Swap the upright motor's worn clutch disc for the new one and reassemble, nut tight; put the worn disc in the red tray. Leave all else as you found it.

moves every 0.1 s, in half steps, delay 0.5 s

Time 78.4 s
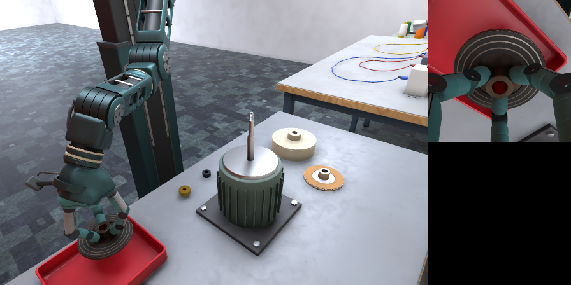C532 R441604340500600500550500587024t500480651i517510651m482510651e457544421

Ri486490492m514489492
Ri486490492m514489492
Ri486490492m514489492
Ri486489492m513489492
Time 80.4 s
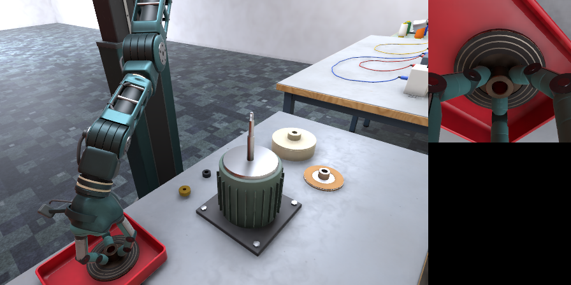C532 R441619338500600500549500587024t500480651i517510651m482510651e457537415

Rt500499500i501501500m499501500
R500496500t500498500i501501500m499501500
R500484500t500498500i502501500m498501500
R502468500500502500500t500492500i506504500m494504500
R502442496t500487500i511506500m489506500
R509422493500500500500t500484501i514508501m486508501
R516408484500496500500
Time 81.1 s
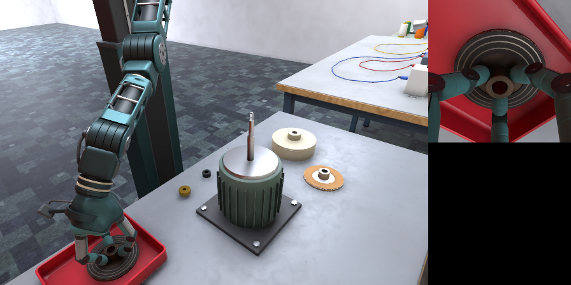C532 R441618338500600500548500588027t500478652i519511652m481511652e457537415

R529406479502494500500
R542406471502492500500i503502500
R558412471500488500500t500499500
R573424476500484500500
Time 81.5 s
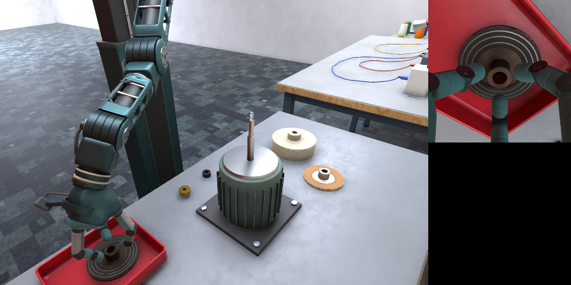C532 R442612338500600500549500587040t500471652i524514652m476514652e458540417

R586438486500482500500
R597452497500482500500
R604468506500480500500
R607482513500478500500
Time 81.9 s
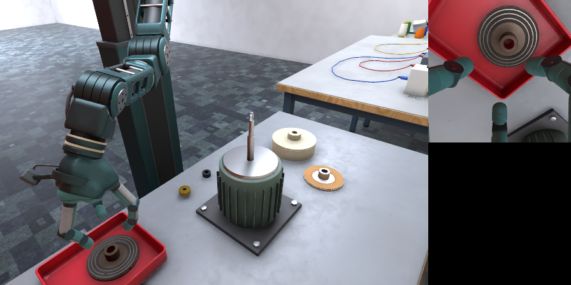C532 R447593333500600500546500589063t500460653i534520653m465520653e460538415

R609492517502478500500
R608498521502480498500
R608500523500480498500
R608502525500478500500
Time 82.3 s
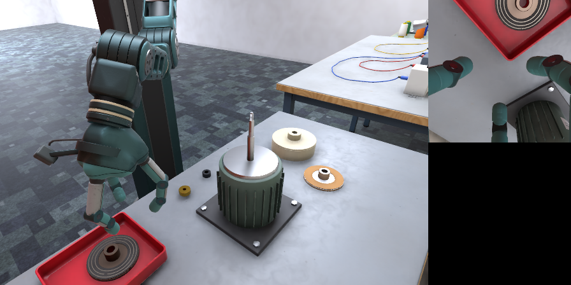C532 R464579330500600499534501594064t500459653i535520653m465520653e468534412

R607500529500478500500
R605498534500478500500
R602500540500478498500
R602500544500478498500
